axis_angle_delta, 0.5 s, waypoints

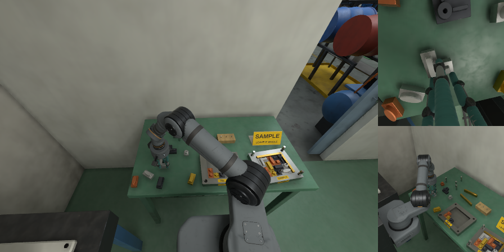R 508 302 857, 0 0 -100, 50 -87 0, 37. Base. Camera 20 166 1697, 70 -3 -72, -4 -100 0

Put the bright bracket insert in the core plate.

position: 0.0 0.0 0.0; rotation: 0.99 -0.06 -0.13 0.3; gripper: 1.0
base: 0.0 0.0 0.0
